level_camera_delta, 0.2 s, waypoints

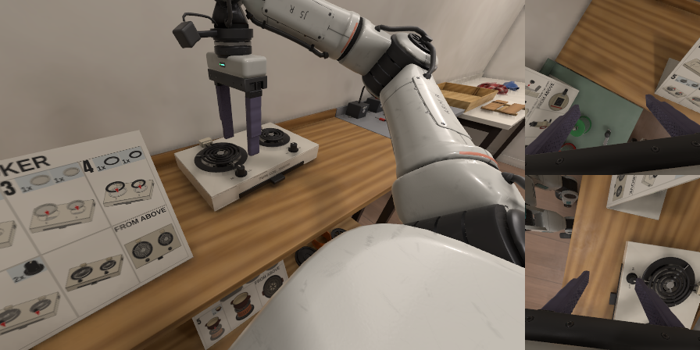R -51 201 393, 0 100 0, -63 0 78, 90. L -534 113 -176, -36 93 10, 36 4 93, 128. Base. Head -48 37. Camera 427, 0 61 80, 100 0 0

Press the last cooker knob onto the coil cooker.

done
